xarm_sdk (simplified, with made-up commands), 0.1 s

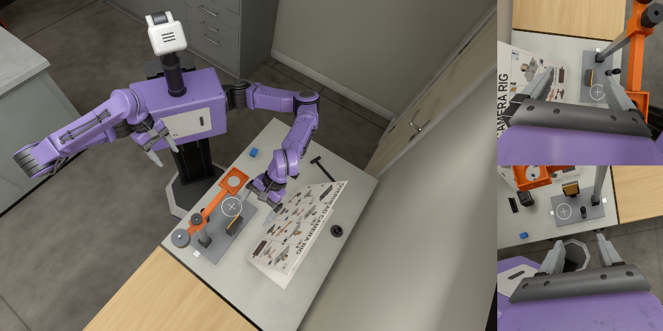R 309 -96 384, 39 25 -89, 53 -85 0, 60. L 569 124 340, 26 -47 -85, -88 -48 0, 94. Base. Camera 812 -30 1166, -43 20 -88, 34 94 5
right.set_servo_cartesian([308.6, -95.6, 383.9, -179.7, -27.4, 32.1])
right.set_gripper_position(546)
left.set_servo_cartesian([569.2, 124.3, 340.2, -180.0, -32.3, -61.2])
left.set_gripper_position(850)
base.move(0.0, 0.0, 0.0)

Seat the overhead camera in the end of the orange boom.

right.set_servo_cartesian([308.5, -96.1, 383.9, -179.8, -27.4, 32.1])
left.set_servo_cartesian([549.8, 175.3, 306.6, -180.3, -31.1, -58.3])
base.move(-0.1, 0.0, 0.0)
